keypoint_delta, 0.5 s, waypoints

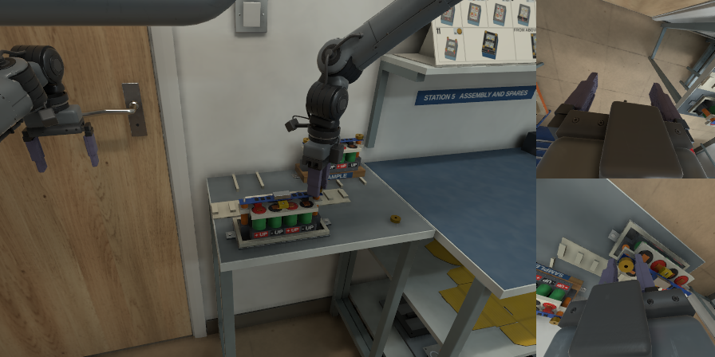R 126 393 656, 0 100 0, -53 0 -85, 33. L -436 334 641, 0 100 0, 95 0 30, 94. Base. Camera 507, 1 49 87, 100 -2 0

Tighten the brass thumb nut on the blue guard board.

R500500500450500504549500497 B500500500
